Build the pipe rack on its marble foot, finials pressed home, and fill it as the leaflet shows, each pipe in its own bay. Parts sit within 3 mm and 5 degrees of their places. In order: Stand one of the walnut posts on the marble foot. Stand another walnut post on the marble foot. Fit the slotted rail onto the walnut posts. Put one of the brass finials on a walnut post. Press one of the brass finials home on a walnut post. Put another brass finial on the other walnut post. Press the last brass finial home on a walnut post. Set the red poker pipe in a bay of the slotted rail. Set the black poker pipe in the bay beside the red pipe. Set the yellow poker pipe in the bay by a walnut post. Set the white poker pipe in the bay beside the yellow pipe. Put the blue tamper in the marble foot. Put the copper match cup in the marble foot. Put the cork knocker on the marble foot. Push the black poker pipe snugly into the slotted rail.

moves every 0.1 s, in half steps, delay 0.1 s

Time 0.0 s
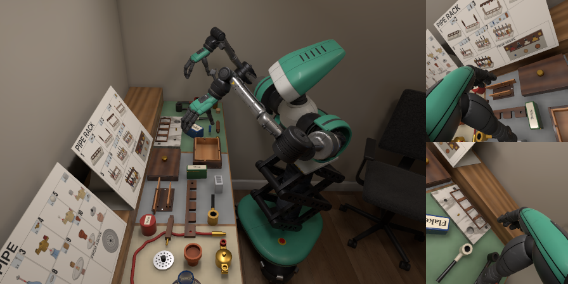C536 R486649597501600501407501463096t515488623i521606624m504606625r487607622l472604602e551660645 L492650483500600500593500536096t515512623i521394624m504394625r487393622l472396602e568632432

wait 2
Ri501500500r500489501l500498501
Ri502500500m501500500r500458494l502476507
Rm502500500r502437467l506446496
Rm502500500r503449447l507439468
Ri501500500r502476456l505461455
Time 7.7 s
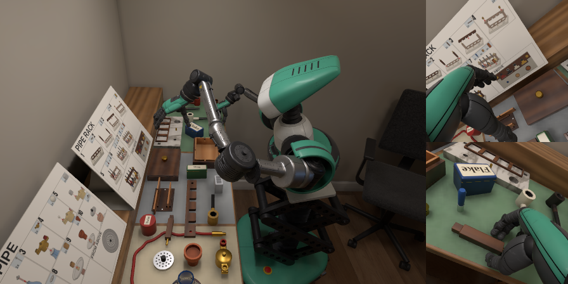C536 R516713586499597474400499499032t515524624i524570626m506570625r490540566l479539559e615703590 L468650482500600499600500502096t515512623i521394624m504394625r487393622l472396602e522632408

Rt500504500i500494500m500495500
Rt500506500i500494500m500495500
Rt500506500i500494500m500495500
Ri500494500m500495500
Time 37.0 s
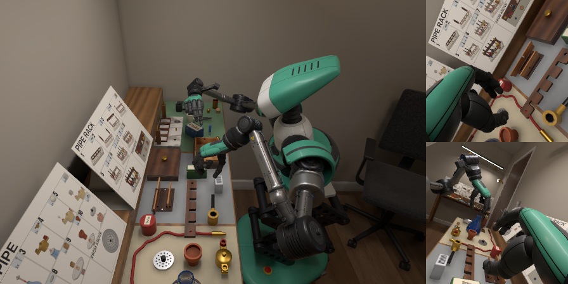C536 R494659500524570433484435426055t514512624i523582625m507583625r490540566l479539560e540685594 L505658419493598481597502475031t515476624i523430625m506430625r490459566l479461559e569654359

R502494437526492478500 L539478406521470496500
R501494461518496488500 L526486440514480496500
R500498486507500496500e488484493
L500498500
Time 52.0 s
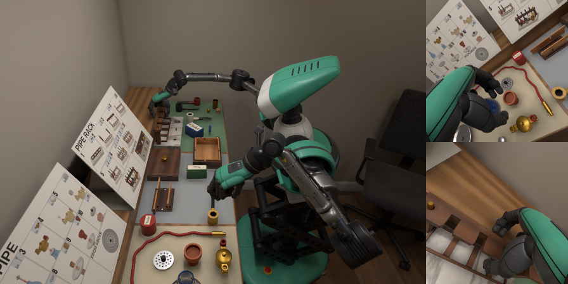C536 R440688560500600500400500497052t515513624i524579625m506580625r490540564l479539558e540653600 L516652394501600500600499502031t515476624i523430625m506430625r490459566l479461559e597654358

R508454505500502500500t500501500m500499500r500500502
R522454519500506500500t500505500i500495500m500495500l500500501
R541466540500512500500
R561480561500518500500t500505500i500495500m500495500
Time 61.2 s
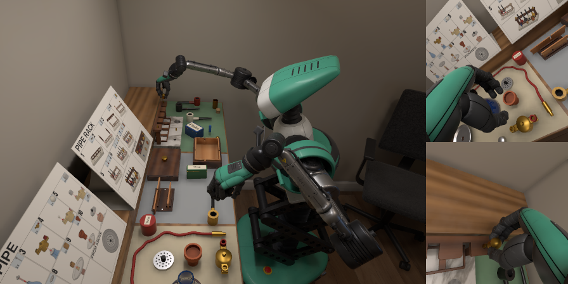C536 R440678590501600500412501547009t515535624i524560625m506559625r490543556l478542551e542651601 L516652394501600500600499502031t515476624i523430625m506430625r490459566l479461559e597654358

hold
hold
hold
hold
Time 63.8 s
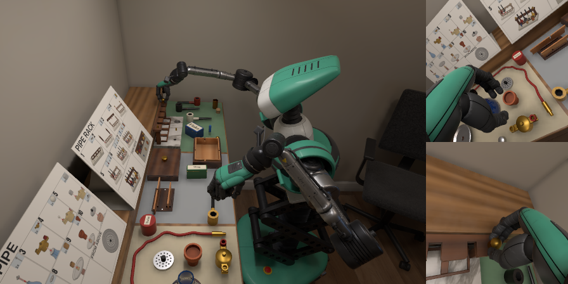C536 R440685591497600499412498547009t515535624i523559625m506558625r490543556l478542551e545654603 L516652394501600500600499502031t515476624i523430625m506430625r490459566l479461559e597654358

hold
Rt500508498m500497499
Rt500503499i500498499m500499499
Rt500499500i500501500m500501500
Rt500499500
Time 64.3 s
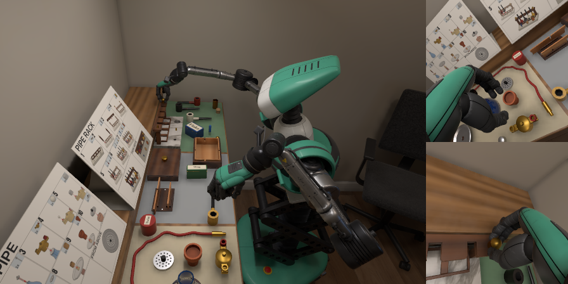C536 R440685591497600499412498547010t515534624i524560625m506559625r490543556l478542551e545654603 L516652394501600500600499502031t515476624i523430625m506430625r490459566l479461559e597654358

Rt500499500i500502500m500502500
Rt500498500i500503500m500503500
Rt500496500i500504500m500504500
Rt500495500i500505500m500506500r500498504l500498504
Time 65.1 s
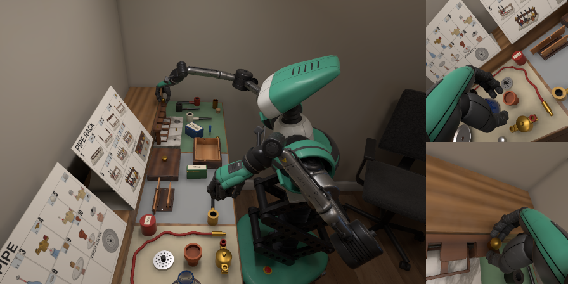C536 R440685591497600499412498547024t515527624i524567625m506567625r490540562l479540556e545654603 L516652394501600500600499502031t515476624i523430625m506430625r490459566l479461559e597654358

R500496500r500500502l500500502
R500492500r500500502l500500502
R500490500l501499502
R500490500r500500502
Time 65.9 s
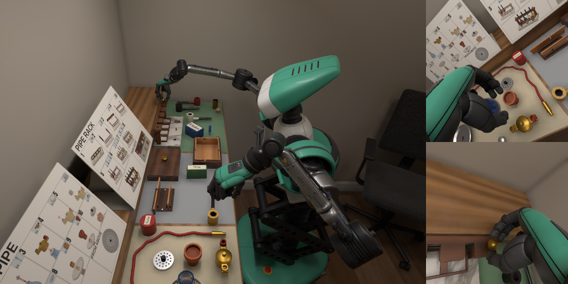C536 R440682591497600499412498547025t515527624i524567625m506567625r490540566l479539560e544653603 L516652394501600500600499502031t515476624i523430625m506430625r490459566l479461559e597654358

Rm500499500
Rt500504500i500496500m500496500
hold
Rt500504500i500496500m500495500
Rt500504500i500496500m500495500
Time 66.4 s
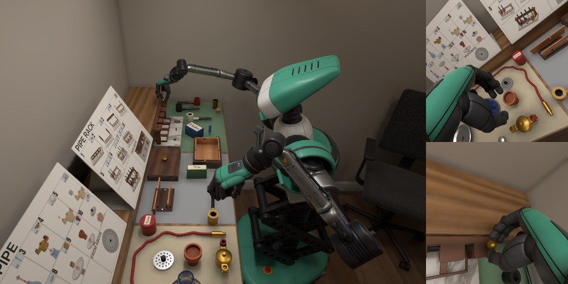C536 R440682591497600499412498547017t515531624i524563625m506563625r490540566l479539560e544653602 L516652394501600500600499502031t515476624i523430625m506430625r490459566l479461559e597654358

Ri500496500
Rt500499500i500496500m501500500
Rt501505498i499498499m500498498
Rt502514496i499495498m500494497r500500497l500500498
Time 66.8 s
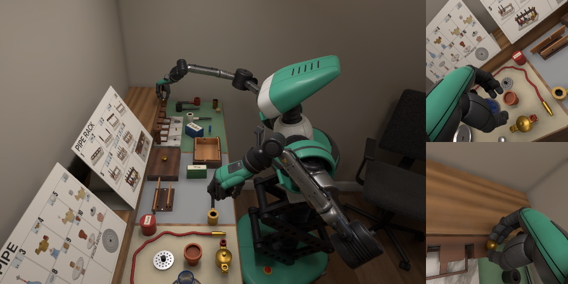C536 R440682591497600499412498547015t515531624i524560625m506560625r490540566l479539560e544653602 L516652394501600500600499502031t515476624i523430625m506430625r490459566l479461559e597654358

Rt502519494i499494498m499492497l501500497
Rt501514496i499494498m500494498r500500497
Ri499493498r500500497l501501497
R500502500t501513496m500494498r500500497
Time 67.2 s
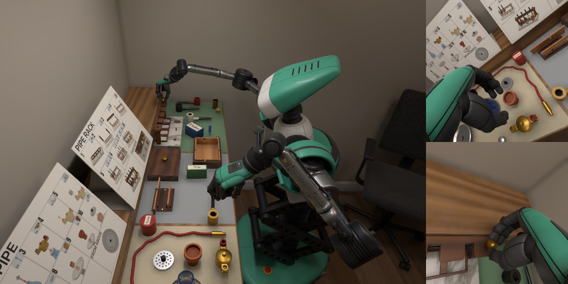C536 R440682591497600499412498547012t515533624i524561625m506559625r490540562l479539556e544653602 L516652394501600500600499502031t515476624i523430625m506430625r490459566l479461559e597654358

R500504500r500500497l500500498
R500506500t501514495r500500497l500500498
R500510500t501516495i498492497m500493497l500500498
R500512500t502518494i498491497m500492497r500501497l500501498
R499514503t502519493i498490496m500491496l500501498
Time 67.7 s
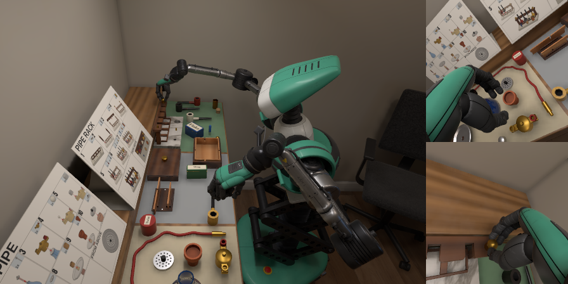C536 R440682591496600499412497547011t515534624i524561625m506559625r490540559l479540553e544653603 L516652394501600500600499502031t515476624i523430625m506430625r490459566l479461559e598654358

R499516503
R498520501r500501499l500501499
R498522501
R498524501
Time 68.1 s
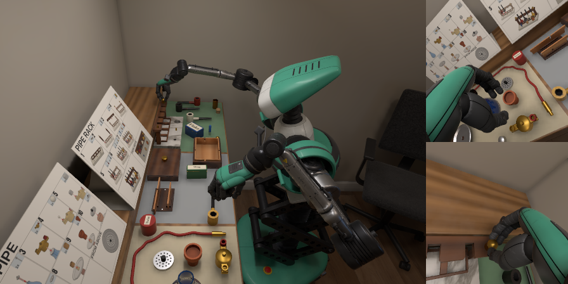C536 R440683591496600499412497547011t515533624i524560625m507559624r490542557l478541551e545653603 L516652394501600500600499502031t515476624i523430625m506430625r490459566l479461559e598654358

R499526503i498491497m499492497r499501499
R499528503
R498502501499500498500
R497502502
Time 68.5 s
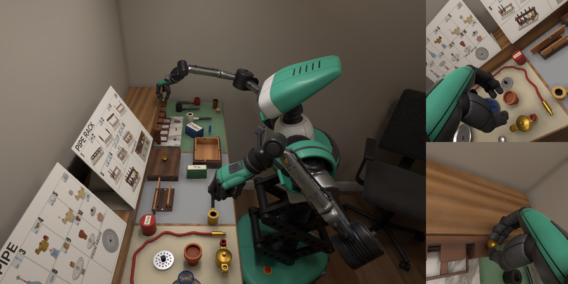C536 R440683591495600499412496547011t515534624i523561625m506559624r490542556l478541551e545653603 L517652394500600500600500502031t515476624i523430625m506430625r490459566l479461559e598654358

hold
hold
hold
hold
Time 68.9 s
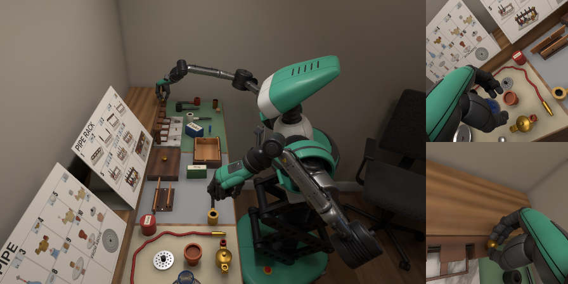C536 R440682591496600498412497547011t515534624i523561625m506559624r490542556l478541551e544653603 L516652394501600500600499502031t515476624i523430625m506430625r490459566l479461559e597654358

R501496502t501510497i499495499m500495498
R501488502t500501500i500499500m500499500
R500488500t500499500i500501500m500501500
Rt500499500i500502500m500502500
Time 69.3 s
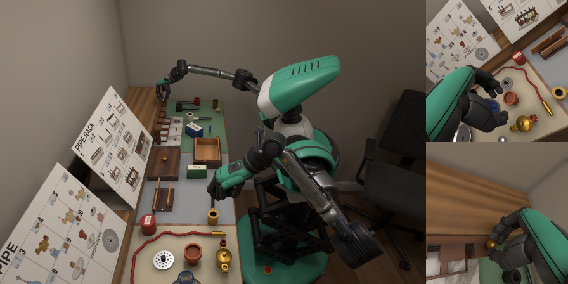C536 R440681591496600498412498547013t515533624i523561625m506559625r490542556l478541551e544653603 L516652394501600500600499502031t515476624i523430625m506430625r490459566l479461559e597654358

Rt500498500i500503500m500503500
Rt500495500i500504500m500506500r500500501l500500501
Rt500493500i500506500m500508500r500498503l500499504
Rr500498506l500499503
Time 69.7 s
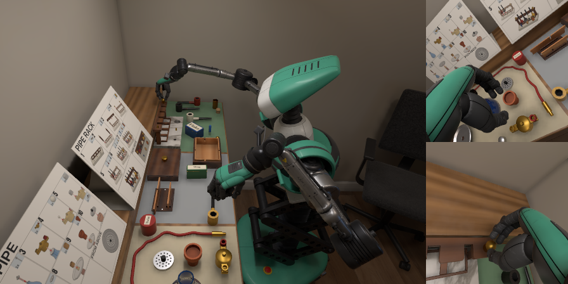C536 R440681591496600498412497547020t515530624i523565625m506564625r490542557l478541552e544653602 L516652394501600500600499502031t515476624i523430625m506430625r490459566l479461559e597654358

Rt500496500r500499504l501498505
R502496499r500500503l500500503
R502490499r500500502l500500503
R500478500r500500502l500500502
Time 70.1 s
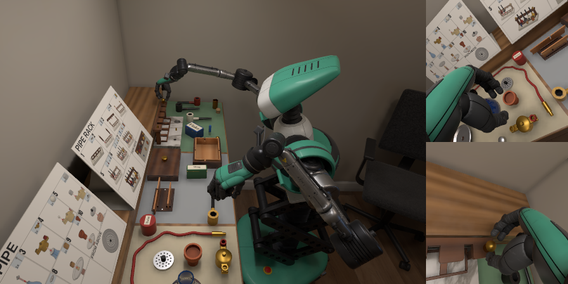C536 R440680591496600498412497547029t515525624i523569625m506569625r490540562l478540557e544653602 L516652394501600500600499502031t515476624i523430625m506430625r490459566l479461559e597654358

R501466502r500500502
R501460502r500500502
R500466500r500500502l501500501
R502478499r500500502 L500500500
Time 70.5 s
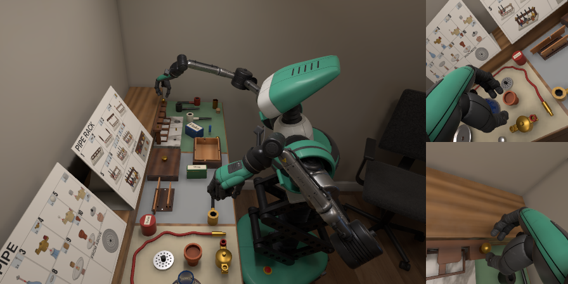C536 R440674591496600498412497547029t515525624i523569625m506569625r490540564l478540558e543651601 L516652394501600500600499502031t515476624i523430625m506430625r490459566l479461559e597654358

R500490500
R500496500l500499501
hold
hold
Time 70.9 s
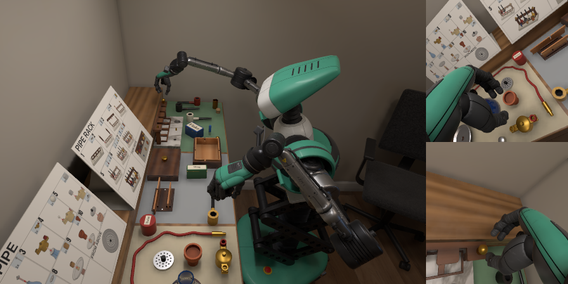C536 R440672591496600498412497547029t515525624i523569625m506569625r490540566l478539560e543651601 L516652394501600500600499502031t515476624i523430625m506430625r490459566l479461559e597654358

hold
B499504500
B496513500
B492524500
B489534501
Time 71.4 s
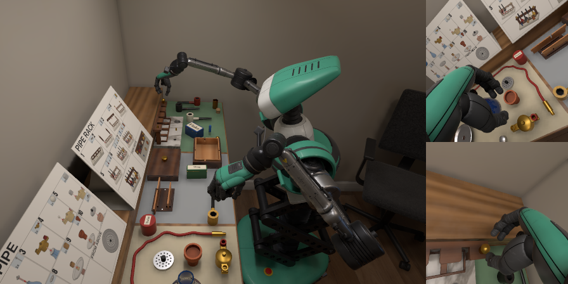C536 R441673588496600498412498547029t515525624i523569625m506569625r490540566l478539560e544651597 L517652391501600499600499502031t515476624i523430625m506430625r490459566l479461559e599654353

B487543501
B485549501
B484552500
B484552501
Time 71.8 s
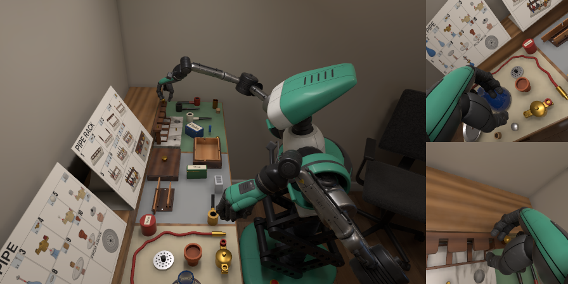C536 R448672565496600498412497547029t515525624i523569625m506569625r490540566l478539560e550651578 L525652369501600500600499503031t515476624i523430625m506430625r490459566l479461559e606654335

B485550501
B486545501
B489537500
B492528500
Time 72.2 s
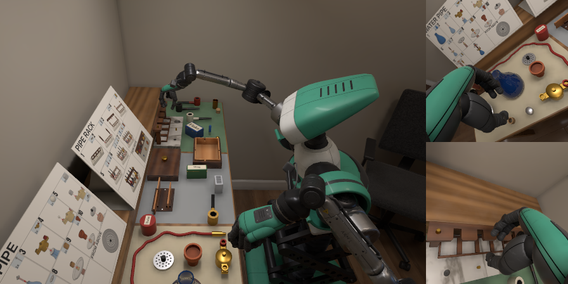C536 R453672549496600499411497546029t515525624i523569625m506569625r490540566l478539560e556651560 L530652352501600500600499503031t515476624i523430625m506430625r490459566l479461559e612654317

B495516500
hold
hold
hold
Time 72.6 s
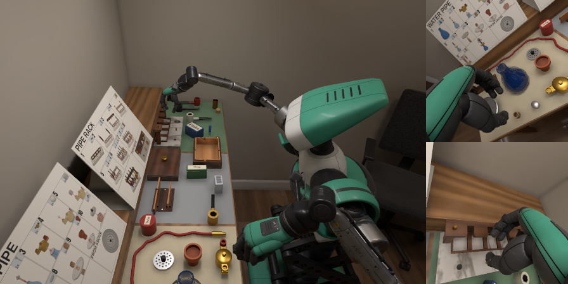C536 R454672546496600498411497546029t515525624i523569625m506569625r490540566l478539560e557651556 L531652349501600500600499503031t515476624i523430625m506430625r490459566l479461559e613654313

hold
hold
hold
hold
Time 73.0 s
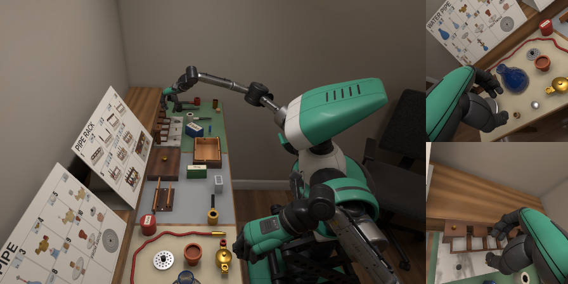C536 R454672545496600498411497546029t515525624i523569625m506569625r490540566l478539560e557651556 L531652349501600500600499503031t515476624i523430625m506430625r490459566l479461559e613654313

hold
hold
hold
R512504500t500497500i500503500m500503500
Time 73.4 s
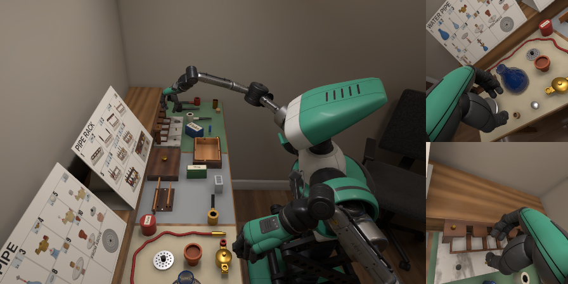C536 R454672546496600498411497546029t515525624i523569625m506569625r490540566l478539560e557651556 L531652349501600500600499503031t515476624i523430625m506430625r490459566l479461559e613654313

R529512500500498500500
R554524503502496499500
R575534506502494499500
R590540506501492497500
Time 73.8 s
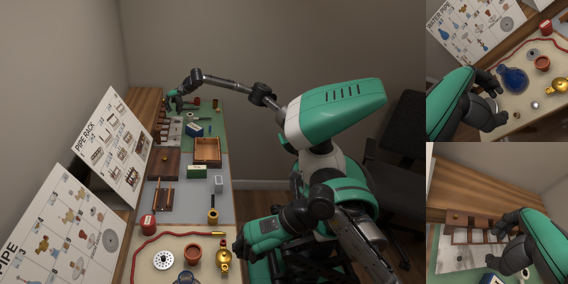C536 R466677546496600499410497544035t515522624i523572625m506572625r490540566l478539560e566653562 L531652349501600500600499503031t515476624i523430625m506430625r490459566l479461559e613654313

R594542505501492497500
R595544503501492497500
R595544503501492497500
R596544504501492497500
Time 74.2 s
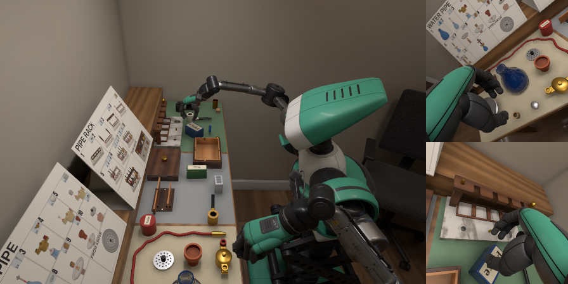C536 R482685547497600500408498539035t515522624i523572625m506572625r490540566l478539560e585657568 L531652349501600500600499503031t515476624i523430625m506430625r490459566l479461559e613654313

R596544504501492497500
R596548504501492497500
R593550504499492496500e600514497
R586554504499492496500e596514490
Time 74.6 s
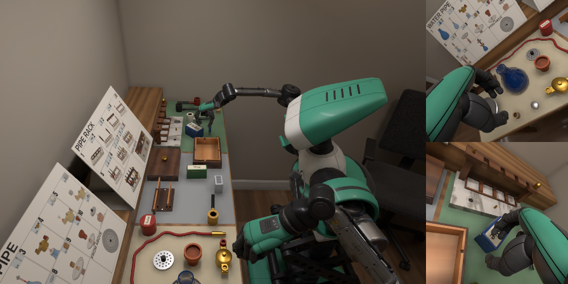C536 R502695548499600500406499534035t515522624i523572625m506572625r490540566l478539560e606658569 L531652349501600500600499503031t515476624i523430625m506430625r490459566l479461559e613654313

R574554504499492498500
R557546503
R537530502501496497500
R517516501
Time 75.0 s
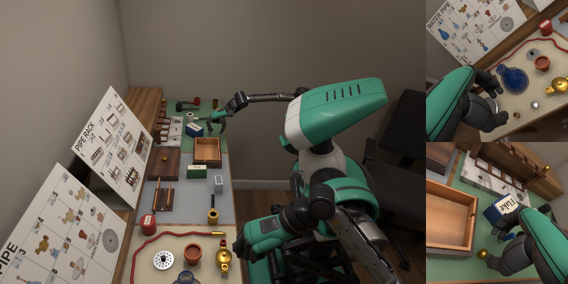C536 R514703548499600500405499531035t515522624i523572625m506572625r490540566l478539560e619659566 L532652349501600500600499503031t515476624i523430625m506430625r490459566l479461559e613654313

R506506501
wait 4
R500500500
R501502502
R503504501
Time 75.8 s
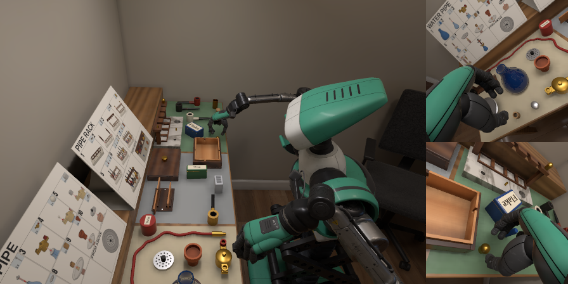C536 R514704549500600500405500530035t515522624i523572625m506572625r490540566l478539560e620659566 L531652349501600500600499503031t515476624i523430625m506430625r490459566l479461559e613654313

R503508501
R502510499
R502510499
R502510499
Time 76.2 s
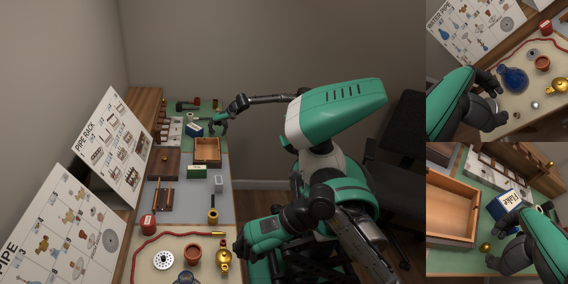C536 R515706549500600500405500530035t515522624i523572625m506572625r490540566l478539560e620659566 L531652349501600500600499503031t515476624i523430625m506430625r490459566l479461559e613654313

R502510499
R502512499
R503512501
R501512502
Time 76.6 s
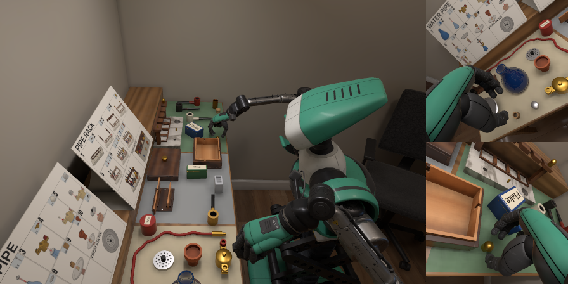C536 R515708548500600500405500530035t515522624i523572625m506572625r490540566l478539560e621658566 L531652349501600500600499503031t515476624i523430625m506430625r490459566l479461559e613654313

R500510500
R500510500
R500510500
R500510500
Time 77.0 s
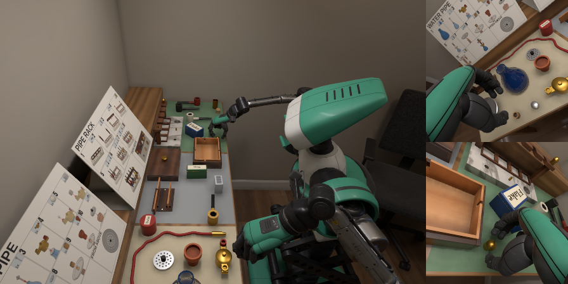C536 R515710549500600500405500530035t515522624i523572625m506572625r490540566l478539560e621658566 L531652349501600500600499503031t515476624i523430625m506430625r490459566l479461559e613654313

R500510500
R500512500
R500512500
R500512500
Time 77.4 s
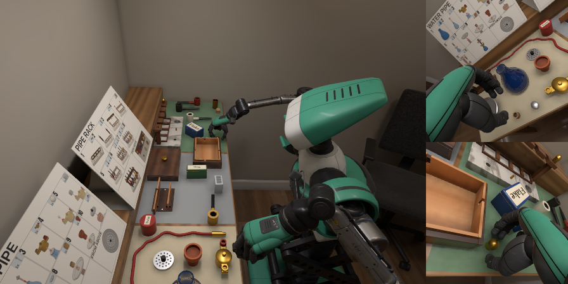C536 R515713549500600500405500530035t515522624i523572625m506572625r490540566l478539560e621658566 L531652349501600500600499503031t515476624i523430625m506430625r490459566l479461559e613654313

R500510500
R500510500
R500510500
R500500500t500500501
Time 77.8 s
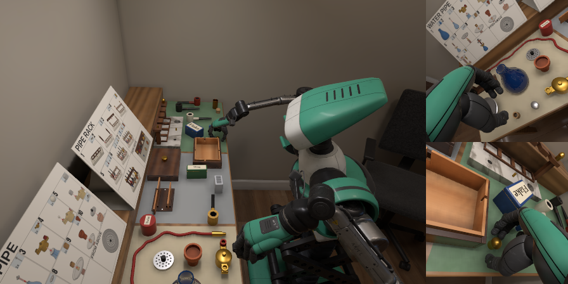C536 R515714548500600500405500530035t515522624i523572625m506572625r490540566l478539560e620658566 L532652349501600500600499503031t515476624i523430625m506430625r490459566l479461559e613654313

hold
Rt501499501
hold
Rt501500500
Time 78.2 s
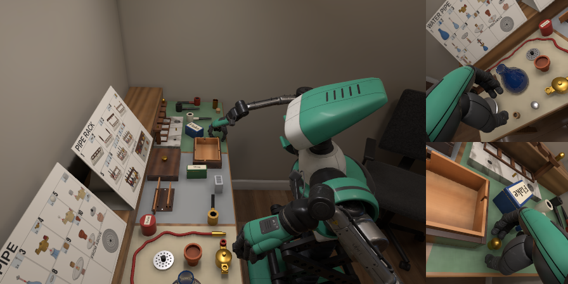C536 R515714548500600500405500530035t515522624i523572625m506572625r490540566l478539560e620658566 L531652349501600500600499503031t515476624i523430625m506430625r490459566l479461559e613654313

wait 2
R500498500
R500496500t501502500i500498500m500499500
R500494500t500505500i500496500m500496500
Rt500505500i500496500
Rt500505500i500496500m500496501
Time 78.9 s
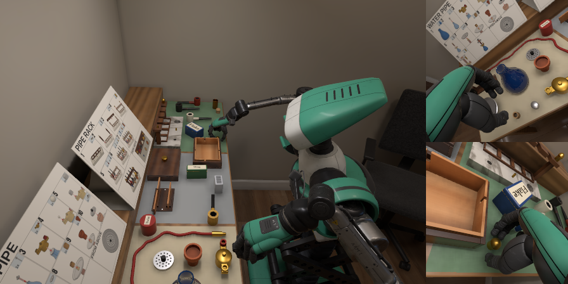C536 R515714548500600500405500530027t515526624i523568625m506568625r490540566l478539560e620658566 L531652349501600500600499503031t515476624i523430625m506430625r490459566l479461559e613654313

Rt500505500i500496500m500496500
Rt500504500i500496500m500496500
Rt500504500i500496500m500495500
Rt500504500i500496500m500496500
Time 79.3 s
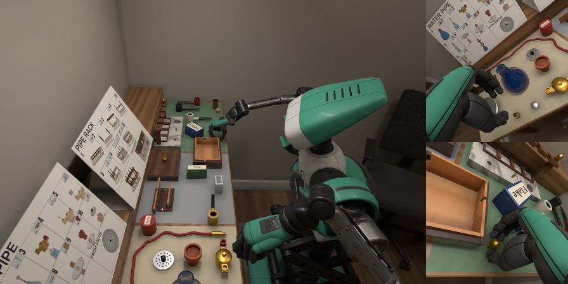C536 R515714548500600500405500530018t515531625i523564625m506564625r490540566l478539560e620658566 L531652349501600500600499503031t515476624i523430625m506430625r490459566l479461559e613654313

Rt500504500i500496500m500495500
Rt499505500i500495500m500495500
Rt499500500i501500500m500495500
Rt500503499i500499500m500499500
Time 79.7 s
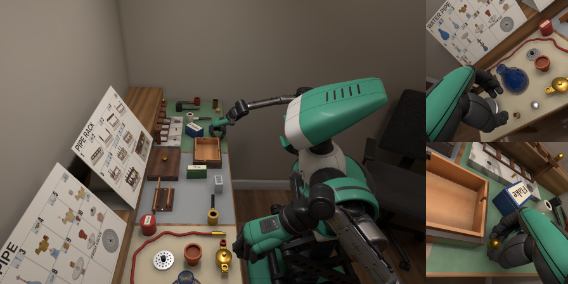C536 R515714548500600500405500530013t515533625i524561626m506559626r490540566l478539560e620658566 L531652349501600500600499503031t515476624i523430625m506430625r490459566l479461559e613654313

Rt501509497i499497499m500498498r500500498l501501498
Rt501511497i499496499m500498498r500500497
Rt501508498l501501497
Ri499495498m500497498r500500497
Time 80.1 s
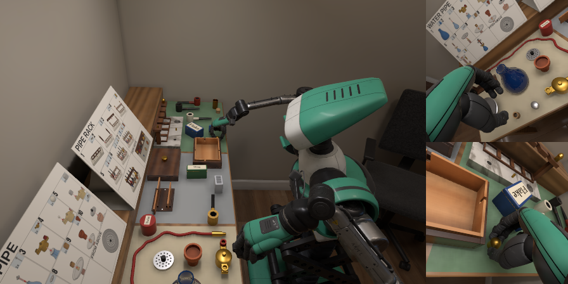C536 R515714548500600500405500530010t515535624i524561626m506560625r490540564l479540558e620658566 L531652349501600500600499503031t515476624i523430625m506430625r490459566l479461559e613654313

Rm500496498r500500497l501500498
Rt501508497l500500498
Rr500500497l500500498
Rt501509497l500500498
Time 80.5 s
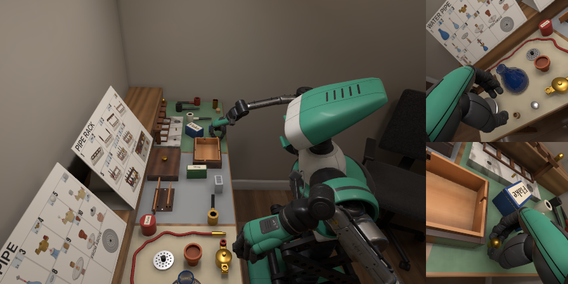C536 R515714548500600500405500530010t515535624i523561625m506559625r490540560l479540555e620658566 L531652349501600500600499503031t515476624i523430625m506430625r490459566l479461559e613654313

R500496500r500501497l500501498
R502488499r500501497l500501498
R496472498501502502500l500501498
R485452495t501510497i499494498r500501498l500501498
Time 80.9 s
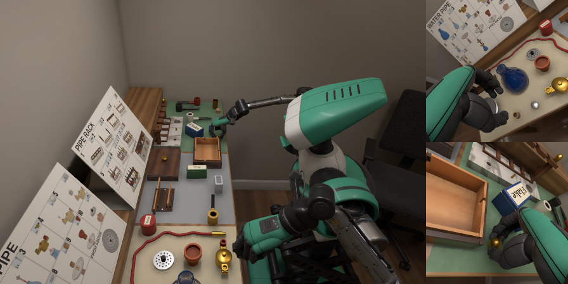C536 R515711548500600500405500530010t515535624i524561625m506559625r490541557l478541552e620658566 L531652349501600500600499503031t515476624i523430625m506430625r490459566l479461559e613654313

R466434491498504501500
R446424487r500501499
R430420481500506500500r500502499
R422418479500506500500m500496498
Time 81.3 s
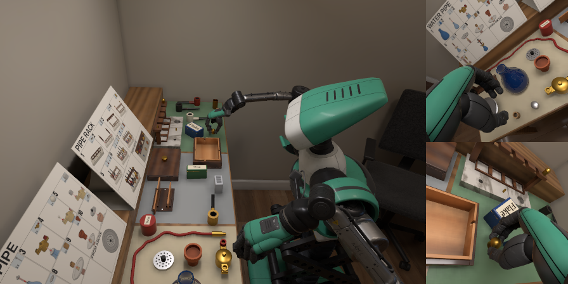C536 R505697546500600500406500533010t515535624i524561625m506559625r490542556l478542551e609658568 L531652349501600500600499503031t515476624i523430625m506430625r490459566l479461559e613654313

R421420478500508500500t501511497
R421420478500506500500
R416430478500506500500
R409446478500506500500
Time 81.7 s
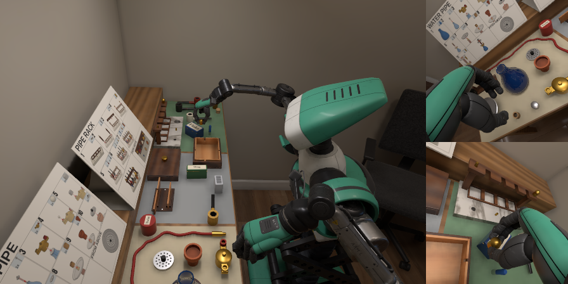C536 R489682542500600500407500537010t515535624i524561625m506559624r490543555l478542551e587656568 L531652349501600500600499503031t515476624i523430625m506430625r490459566l479461559e613654313

R403468475500508500500e392486473
R396484472501508502500e396484465
R390494471501508502500
R389502472501506502500
